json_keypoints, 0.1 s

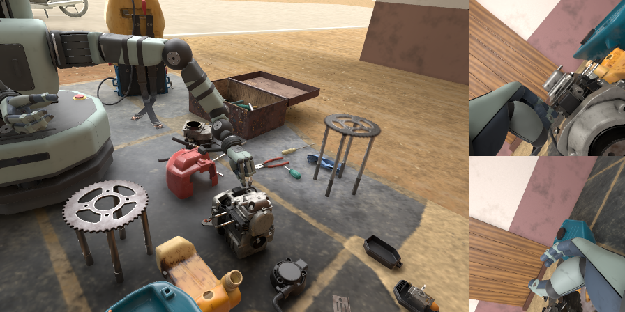R 473 110 423, 48 83 29, 86 -37 -37, 34, tips 13 16 105, 19 63 105, 6 62 105, -9 34 55. L 544 538 155, 58 -2 -82, -81 3 -58, 0, tips 17 -37 68, 15 -38 104, 5 -37 62, -8 -34 56. Camera 1103 145 646, -73 46 -51, 50 86 6
{"right": {"points": [415.4, 10.6, 387.9, 449.7, 119.9, 432.5, 495.7, 100.2, 412.9], "thumb": [12.5, 16.2, 104.7], "index": [19.4, 62.7, 105.2], "middle": [5.6, 62.4, 105.2], "ring": [-8.5, 33.9, 55.2]}, "left": {"points": [474.4, 540.5, 252.8, 535.6, 538.7, 149.2, 551.9, 538.1, 160.7], "thumb": [17.5, -36.9, 67.5], "index": [15.0, -37.7, 103.7], "middle": [5.2, -36.5, 62.3], "ring": [-8.3, -33.7, 55.7]}}

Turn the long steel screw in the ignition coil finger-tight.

{"right": {"points": [415.5, 10.8, 387.7, 449.9, 120.1, 432.0, 495.7, 100.6, 412.5], "thumb": [12.2, 15.6, 104.7], "index": [19.4, 62.5, 105.1], "middle": [5.6, 62.3, 105.2], "ring": [-8.5, 33.9, 54.6]}, "left": {"points": [474.0, 537.9, 248.0, 535.1, 536.3, 144.2, 551.4, 535.6, 155.8], "thumb": [17.8, -37.5, 67.5], "index": [14.7, -39.5, 104.0], "middle": [5.2, -36.5, 62.2], "ring": [-8.2, -33.7, 55.6]}}
